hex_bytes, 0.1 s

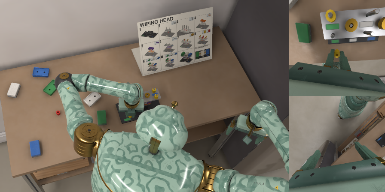R 508 1198 528, 0 100 0, -95 0 30, 110. L 65 1414 712, 1 100 0, 100 -1 3, 17. Base. Camera 1506, 8 86 50, 100 -9 0

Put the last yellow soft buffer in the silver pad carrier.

8008008008008008000008A37C77617FC8017DEDC5800800800
